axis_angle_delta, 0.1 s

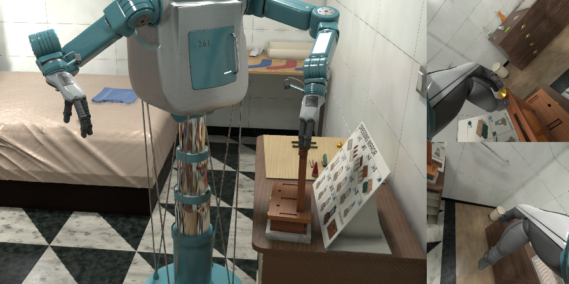R 189 -540 395, -1 1 -100, 100 -1 -1, 96, tips 15 -12 123, 21 106 124, 4 106 125. L 514 0 307, 2 -3 -100, -60 80 -3, 30, tips 15 -24 125, 24 -70 125, 6 -69 125. Base. Camera 1310 -1065 832, -69 62 -38, 66 75 1

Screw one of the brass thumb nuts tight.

right position: 0.0 0.0 0.0; thumb: 0.0 0.0 0.0; index: 0.0 0.0 0.0
left position: 0.0 -0.1 0.1; rotation: -0.02 0.04 1.00 11.8; gripper: 3.0; thumb: 0.0 0.0 0.0; index: 0.0 0.0 0.0; middle: 0.0 0.1 0.0
base: 0.0 0.0 0.0
